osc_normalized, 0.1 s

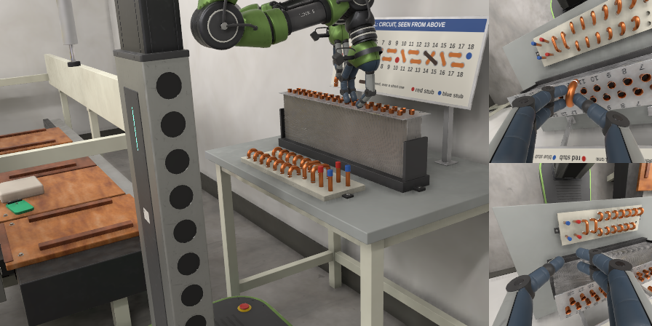R 319 -258 268, 0 31 -95, 0 95 31, 17, tips 0 -18 145, 12 17 147, -12 17 147. L 449 -32 297, -10 -20 -97, 39 89 -22, 7, tips 0 11 145, 12 -13 146, -12 -13 146. Base. Camera -520 -1291 522, 43 86 -29, 88 -46 -7

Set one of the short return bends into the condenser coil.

[0.000, 0.000, 0.000, 0.000, 0.000, 0.000, 0.72, 0.000, 0.000, 0.000, 0.000, 0.000, 0.000, 0.000, 0.000, 0.000, 0.054, -0.129, -0.036, -0.001, -0.008, -0.031, 1.00, 0.000, 0.000, 0.000, 0.000, 0.000, 0.000, 0.000, 0.000, 0.000, 0.000, 0.000, 0.000]
